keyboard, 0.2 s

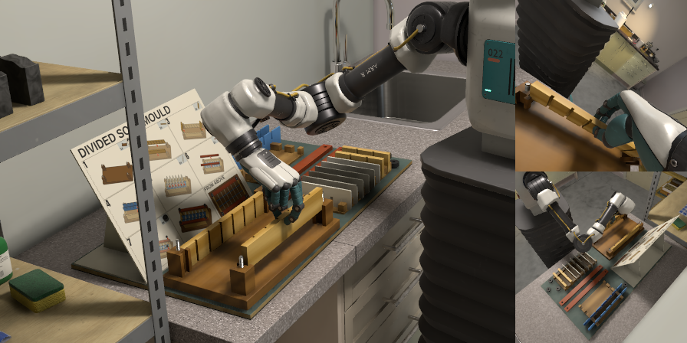R 12 696 1419, 4 100 -2, 84 -5 -54, 8, tips 15 35 124, 24 58 126, 6 58 125, -10 43 56, -22 42 51. Base. Camera 815, -2 39 92, 100 6 0

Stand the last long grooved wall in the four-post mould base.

> f3 x8
